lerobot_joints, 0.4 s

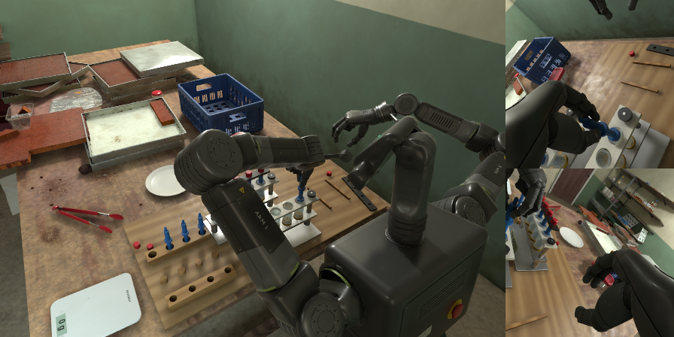R joints 137 81 -109 109 122 -50 -26, 501 -294 271, 23 25 -94, 63 70 34, 35, tips 15 21 125, 23 72 125, 6 72 125, -10 40 66, -21 39 60. L joints 147 16 -112 117 85 -48 77, 436 -65 239, 4 -4 -100, -84 54 -6, 8, tips 15 -36 125, 24 -58 125, 7 -59 125, -10 -43 57, -22 -41 52. Torso joints 151. Base. Camera -122 467 886, 66 -42 -62, -53 -85 1
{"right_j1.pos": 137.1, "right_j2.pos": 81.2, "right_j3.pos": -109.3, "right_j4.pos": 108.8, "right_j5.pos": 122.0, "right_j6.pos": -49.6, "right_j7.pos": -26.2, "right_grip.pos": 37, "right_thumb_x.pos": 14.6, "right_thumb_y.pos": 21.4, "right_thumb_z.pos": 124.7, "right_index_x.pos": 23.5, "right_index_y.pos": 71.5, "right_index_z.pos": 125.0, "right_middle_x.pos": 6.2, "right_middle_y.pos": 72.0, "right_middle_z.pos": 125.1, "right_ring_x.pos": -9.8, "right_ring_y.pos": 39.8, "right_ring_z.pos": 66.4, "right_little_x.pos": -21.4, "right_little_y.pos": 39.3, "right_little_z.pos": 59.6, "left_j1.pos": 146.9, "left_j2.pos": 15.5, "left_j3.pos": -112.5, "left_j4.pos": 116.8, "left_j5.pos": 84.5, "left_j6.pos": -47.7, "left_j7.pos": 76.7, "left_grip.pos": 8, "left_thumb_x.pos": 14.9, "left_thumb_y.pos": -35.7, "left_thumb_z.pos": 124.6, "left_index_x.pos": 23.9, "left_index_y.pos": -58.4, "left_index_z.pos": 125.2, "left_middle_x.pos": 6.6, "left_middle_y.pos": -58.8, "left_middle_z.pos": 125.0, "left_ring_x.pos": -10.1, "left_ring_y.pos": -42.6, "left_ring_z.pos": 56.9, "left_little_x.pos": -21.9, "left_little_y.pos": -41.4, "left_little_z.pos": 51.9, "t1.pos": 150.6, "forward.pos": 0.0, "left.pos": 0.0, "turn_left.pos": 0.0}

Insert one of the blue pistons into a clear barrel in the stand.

{"right_j1.pos": 137.0, "right_j2.pos": 81.1, "right_j3.pos": -109.3, "right_j4.pos": 108.7, "right_j5.pos": 122.0, "right_j6.pos": -49.5, "right_j7.pos": -26.3, "right_grip.pos": 37, "right_thumb_x.pos": 14.5, "right_thumb_y.pos": 21.5, "right_thumb_z.pos": 124.8, "right_index_x.pos": 23.5, "right_index_y.pos": 71.7, "right_index_z.pos": 125.1, "right_middle_x.pos": 6.7, "right_middle_y.pos": 72.5, "right_middle_z.pos": 125.2, "right_ring_x.pos": -9.9, "right_ring_y.pos": 39.9, "right_ring_z.pos": 66.6, "right_little_x.pos": -21.1, "right_little_y.pos": 39.4, "right_little_z.pos": 59.3, "left_j1.pos": 143.7, "left_j2.pos": 13.7, "left_j3.pos": -116.1, "left_j4.pos": 119.1, "left_j5.pos": 75.6, "left_j6.pos": -45.7, "left_j7.pos": 84.1, "left_grip.pos": 0, "left_thumb_x.pos": 15.3, "left_thumb_y.pos": -42.4, "left_thumb_z.pos": 122.6, "left_index_x.pos": 23.5, "left_index_y.pos": -55.1, "left_index_z.pos": 124.5, "left_middle_x.pos": 5.7, "left_middle_y.pos": -55.4, "left_middle_z.pos": 124.0, "left_ring_x.pos": -10.1, "left_ring_y.pos": -42.6, "left_ring_z.pos": 57.8, "left_little_x.pos": -21.4, "left_little_y.pos": -41.4, "left_little_z.pos": 52.1, "t1.pos": 150.8, "forward.pos": 0.0, "left.pos": -0.1, "turn_left.pos": 0.0}
